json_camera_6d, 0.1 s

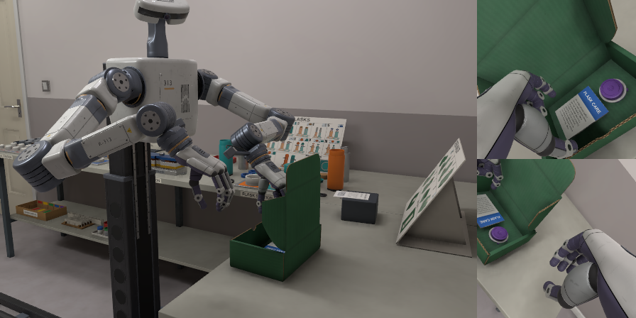R -60 99 920, 5 98 19, 99 -2 -14, 24, tips 15 28 124, 21 67 125, 4 67 125, -13 69 122, -27 71 110. L 101 144 1131, 2 98 18, -79 -9 61, 51, tips 16 -2 124, 15 -92 125, 6 -44 70, -10 -41 60, -22 -40 55. Base. Camera 1280, 0 -98 -20
{"right": {"position": [-0.060, 0.099, 0.920], "rotation": [0.136, -0.198, 0.971, 0.989, -0.024, -0.144], "gripper": 0.024, "thumb": [0.015, 0.028, 0.124], "index": [0.021, 0.067, 0.125], "middle": [0.004, 0.067, 0.125], "ring": [-0.013, 0.069, 0.122], "little": [-0.027, 0.071, 0.110]}, "left": {"position": [0.101, 0.144, 1.131], "rotation": [-0.619, 0.152, -0.771, -0.785, -0.090, 0.612], "gripper": 0.051, "thumb": [0.016, -0.002, 0.124], "index": [0.015, -0.092, 0.125], "middle": [0.006, -0.044, 0.070], "ring": [-0.010, -0.041, 0.060], "little": [-0.022, -0.040, 0.055]}, "base": [0.000, 0.000, 0.000]}

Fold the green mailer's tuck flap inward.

{"right": {"position": [-0.052, 0.049, 0.922], "rotation": [0.136, -0.199, 0.971, 0.989, -0.023, -0.143], "gripper": 0.024, "thumb": [0.015, 0.025, 0.125], "index": [0.021, 0.068, 0.125], "middle": [0.004, 0.068, 0.125], "ring": [-0.013, 0.070, 0.122], "little": [-0.027, 0.071, 0.110]}, "left": {"position": [0.087, 0.124, 1.158], "rotation": [-0.734, 0.134, -0.666, -0.677, -0.075, 0.732], "gripper": 0.051, "thumb": [0.015, -0.001, 0.124], "index": [0.015, -0.092, 0.125], "middle": [0.006, -0.043, 0.074], "ring": [-0.010, -0.040, 0.065], "little": [-0.022, -0.040, 0.057]}, "base": [0.000, 0.000, 0.000]}
